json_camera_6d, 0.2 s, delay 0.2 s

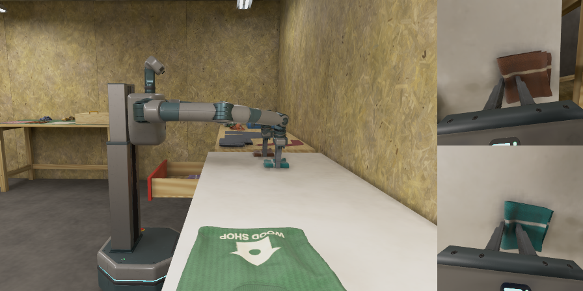R 328 107 1763, 0 94 33, 2 -33 94, 33. L 303 55 2081, 0 94 33, 2 -33 94, 33. Base. Camera 1206, 0 -99 -16
{"right": {"position": [0.328, 0.107, 1.763], "rotation": [-1.000, -0.008, 0.017, 0.018, -0.330, 0.944], "gripper": 0.033}, "left": {"position": [0.303, 0.055, 2.081], "rotation": [-1.000, -0.009, 0.022, 0.023, -0.327, 0.945], "gripper": 0.033}, "base": [0.000, 0.000, 0.000]}

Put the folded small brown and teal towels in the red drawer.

{"right": {"position": [0.329, 0.109, 1.770], "rotation": [-1.000, -0.007, 0.016, 0.017, -0.449, 0.893], "gripper": 0.018}, "left": {"position": [0.305, 0.057, 2.087], "rotation": [-1.000, -0.010, 0.018, 0.020, -0.449, 0.893], "gripper": 0.018}, "base": [0.000, 0.000, 0.000]}
